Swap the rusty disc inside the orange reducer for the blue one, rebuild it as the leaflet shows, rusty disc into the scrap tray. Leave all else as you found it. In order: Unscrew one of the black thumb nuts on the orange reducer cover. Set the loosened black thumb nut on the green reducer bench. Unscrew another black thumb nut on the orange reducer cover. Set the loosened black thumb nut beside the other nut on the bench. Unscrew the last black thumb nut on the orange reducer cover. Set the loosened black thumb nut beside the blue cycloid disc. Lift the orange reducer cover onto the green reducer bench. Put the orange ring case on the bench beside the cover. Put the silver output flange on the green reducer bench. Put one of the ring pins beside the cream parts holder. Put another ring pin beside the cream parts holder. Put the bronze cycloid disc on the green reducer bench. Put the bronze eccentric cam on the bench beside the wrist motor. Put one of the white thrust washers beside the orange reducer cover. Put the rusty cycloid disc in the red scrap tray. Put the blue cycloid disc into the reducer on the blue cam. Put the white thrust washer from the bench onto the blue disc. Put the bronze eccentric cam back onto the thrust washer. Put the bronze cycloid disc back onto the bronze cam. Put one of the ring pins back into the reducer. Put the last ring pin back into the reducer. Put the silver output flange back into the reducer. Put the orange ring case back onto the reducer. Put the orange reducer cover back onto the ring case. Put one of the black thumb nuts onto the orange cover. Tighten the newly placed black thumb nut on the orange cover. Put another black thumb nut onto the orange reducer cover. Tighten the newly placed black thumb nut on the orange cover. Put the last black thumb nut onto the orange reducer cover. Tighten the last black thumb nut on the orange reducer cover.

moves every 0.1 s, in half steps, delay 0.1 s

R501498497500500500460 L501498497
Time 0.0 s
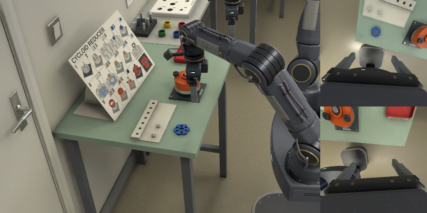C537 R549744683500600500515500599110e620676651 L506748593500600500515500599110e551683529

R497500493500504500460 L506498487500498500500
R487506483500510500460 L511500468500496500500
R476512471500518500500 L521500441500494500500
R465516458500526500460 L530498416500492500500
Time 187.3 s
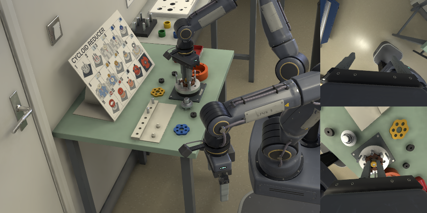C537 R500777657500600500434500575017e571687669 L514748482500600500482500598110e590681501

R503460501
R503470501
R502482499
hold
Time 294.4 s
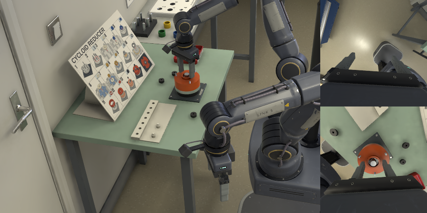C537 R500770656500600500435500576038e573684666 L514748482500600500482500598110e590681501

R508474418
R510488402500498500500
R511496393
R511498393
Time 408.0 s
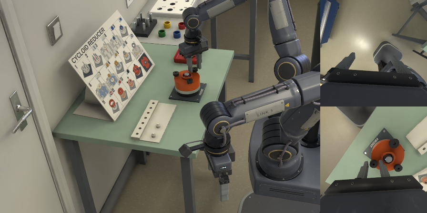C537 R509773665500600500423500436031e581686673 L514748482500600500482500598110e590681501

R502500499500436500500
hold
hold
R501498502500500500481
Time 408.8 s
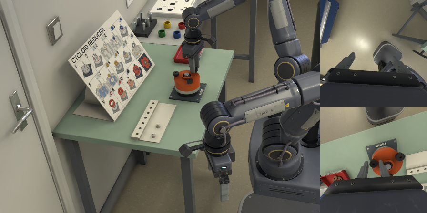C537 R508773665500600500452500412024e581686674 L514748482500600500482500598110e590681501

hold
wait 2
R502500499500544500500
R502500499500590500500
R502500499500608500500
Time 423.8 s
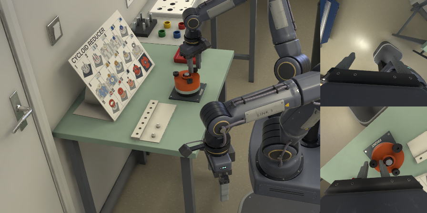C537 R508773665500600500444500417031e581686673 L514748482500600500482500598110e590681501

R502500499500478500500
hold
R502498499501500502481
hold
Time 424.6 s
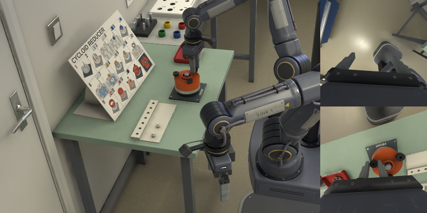C537 R509773665500600500452500412024e581687674 L514748482500600500482500598110e590681501

hold
hold
R502500499498546501500
R502500499498590501500
R502500499500610500500
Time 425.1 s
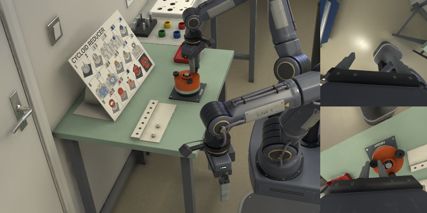C537 R509773665500600500420500440023e581686673 L514748482500600500482500598110e590681501

R502500499500610500500
R502500499500610500500
R502500499500610500500
R502500499500610500500
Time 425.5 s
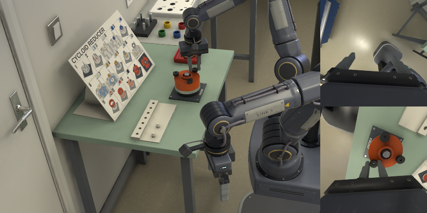C537 R508773665500600500402500518023e580684669 L514748482500600500482500598110e590681501

R502500499500610500500
R502500499500610500500
R502500499500612500500
R502500499500610500500
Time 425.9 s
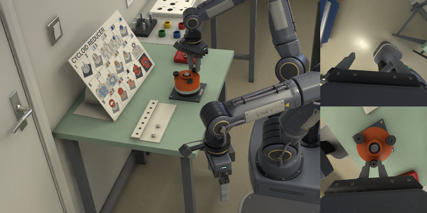C537 R508773665500600500438500578023e580682666 L514748482500600500482500598110e590681501

R502500499500612500500
R504500499500610500500
R504500499500608500500
R504500499500610500500
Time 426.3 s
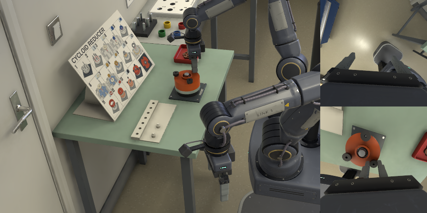C537 R508773665500600500525500597023e579681663 L514748482500600500482500598110e590681501

R504500499500610500500
R504500499500612500500
R504500499500608500500
R504500499500610500500
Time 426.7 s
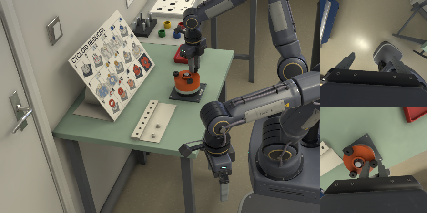C537 R508773665500600500583500556023e579680660 L514748482500600500482500598110e590681501

R503500497498604501500
R503500497498580501500e499500498
R503500497498554501500
R501500497498542501500
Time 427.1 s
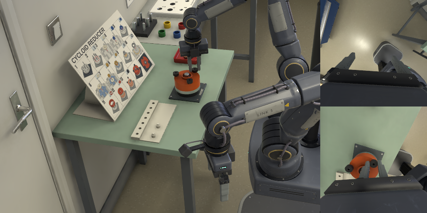C537 R508773666500600500600500498023e578680659 L514748482500600500482500598110e590681501

R501500497500538500500
R501500497500538500500
R501500497498538501500
R501500497498538501500
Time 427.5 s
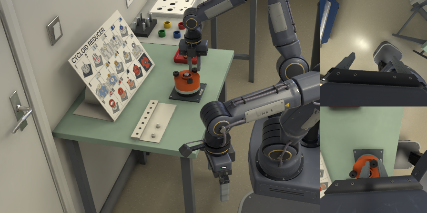C537 R509773665500600500594500467023e578679658 L514748482500600500482500598110e590681501

R501500497500538500500
R501500497500540500500
R501500497500540500500
R501500497498538501500
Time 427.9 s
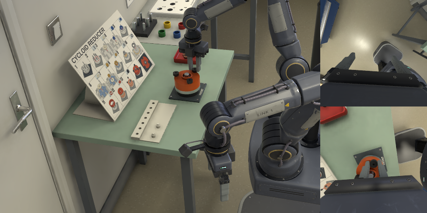C537 R509773665500600500583500444023e578679657 L514748482500600500482500598110e590681501

R501500497498538501500
R501500497500530500500
R501500497500520500500
R501500497500514500500
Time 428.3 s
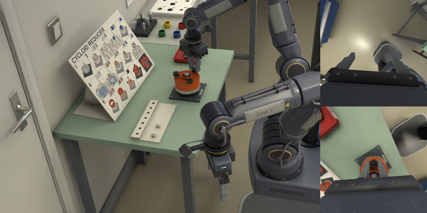C537 R509773665500600500568500427023e578679656 L514748482500600500482500598110e590681501

R501500497498514501500
R501500497498514501500
R502498499500496500500
hold
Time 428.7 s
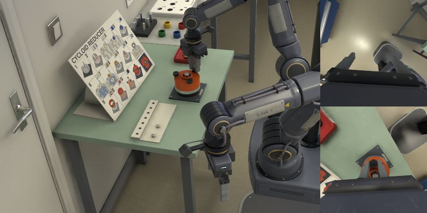C537 R509773665500600500566500425023e577679656 L514748482500600500482500598110e590681501

hold
hold
hold
R502498499500498500510
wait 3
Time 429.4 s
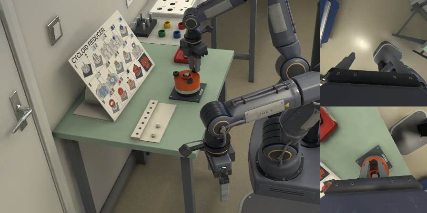C537 R509773665500600500567500426023e577679656 L514748482500600500482500598110e590681501

hold
hold
R503492501
R503474501
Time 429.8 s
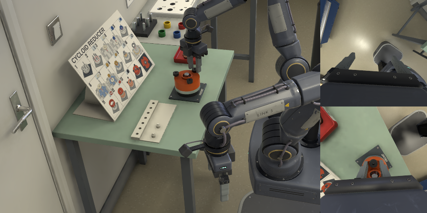C537 R509772665500600500567500426033e578679656 L514748482500600500482500598110e590681501

R506450500500496500500
R518432496500488500500
R531432491500480500500
R542448486500472500500
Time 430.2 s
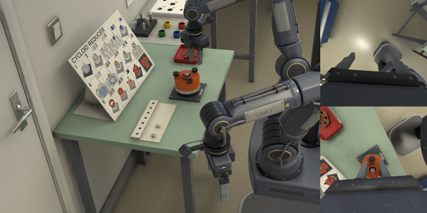C537 R512760664500600500573500432033e586677656 L514748482500600500482500598110e590681501

R551460483500466500500
R554468484500464500500
R554468484500464500500
R550472485500468500500
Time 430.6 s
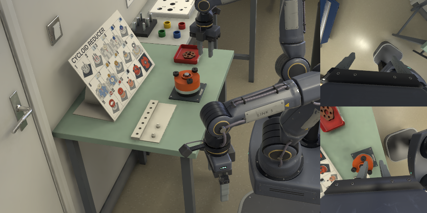C537 R524752660499600501590501456033e599676656 L514748482500600500482500598110e590681501

R540476487499472498500
R529484491499480498500
R515490494500490500500
R507496497
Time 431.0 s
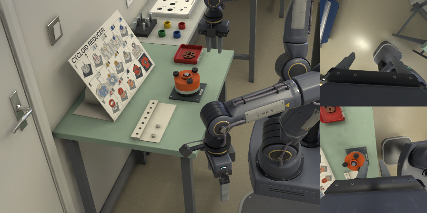C537 R529749659499600501594501467033e606676656 L514748482500600500482500598110e590681501

hold
hold
R501498502
hold
hold
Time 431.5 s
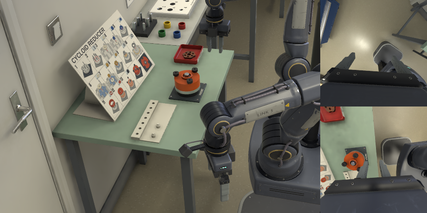C537 R529749659500600501594501467033e607676656 L514748482500600500482500598110e590681501

hold
hold
hold
hold
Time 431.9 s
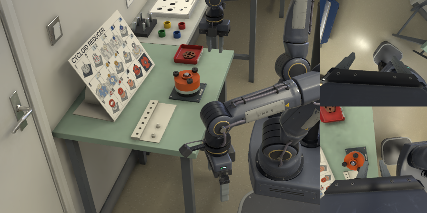C537 R529749659500600501594501467033e607676656 L514748482500600500482500598110e590681501

hold
hold
hold
hold
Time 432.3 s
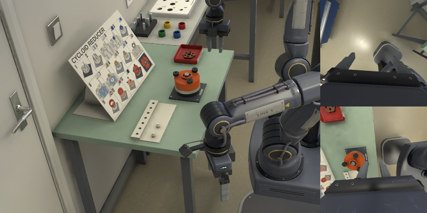C537 R529749659500600501594501467033e607676656 L514748482500600500482500598110e590681501

done
